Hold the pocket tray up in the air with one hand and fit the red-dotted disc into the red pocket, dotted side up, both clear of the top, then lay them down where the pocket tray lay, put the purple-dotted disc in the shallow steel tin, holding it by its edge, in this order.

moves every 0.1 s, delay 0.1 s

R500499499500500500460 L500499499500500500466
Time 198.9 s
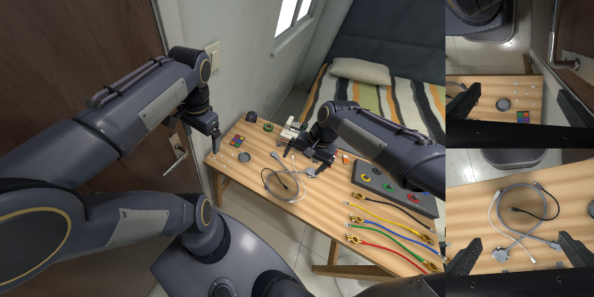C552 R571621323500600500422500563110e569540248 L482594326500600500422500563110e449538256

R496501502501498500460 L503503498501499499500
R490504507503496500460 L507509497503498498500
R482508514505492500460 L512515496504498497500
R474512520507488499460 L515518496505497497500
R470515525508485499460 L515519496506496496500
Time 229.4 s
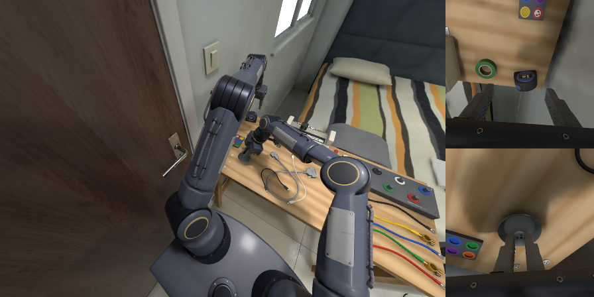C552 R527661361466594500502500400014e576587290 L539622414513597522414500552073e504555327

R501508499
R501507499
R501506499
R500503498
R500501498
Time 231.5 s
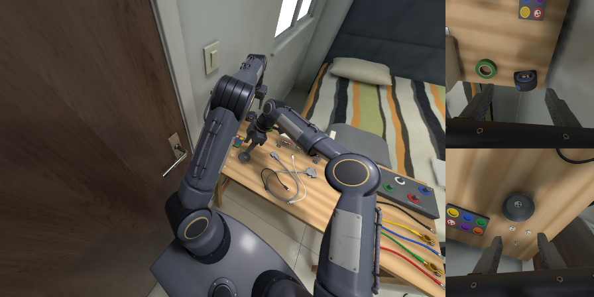C552 R527642361466594499502500400050e573580288 L539622414513597522414500552073e504555327

R501489499
R500496498
hold
hold
hold
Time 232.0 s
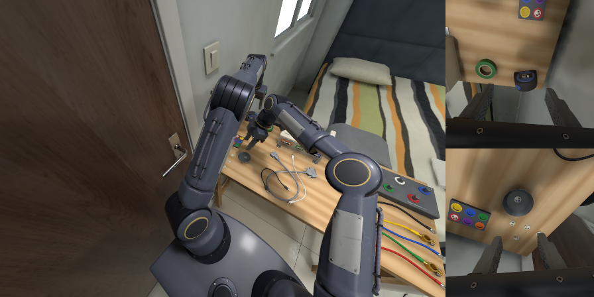C552 R527638361466594499502500400050e572578287 L539622414513597522414500552073e504555327

hold
hold
hold
hold
hold
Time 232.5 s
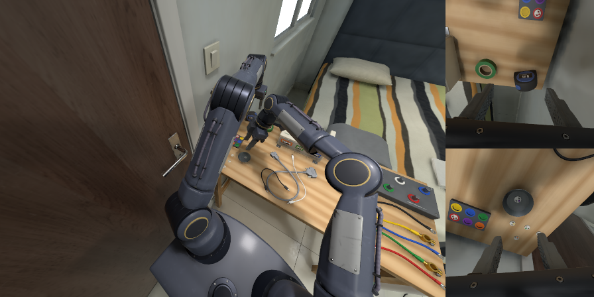C552 R527638361466594499502500400050e572578287 L539622414513597522414500552073e504555327

done
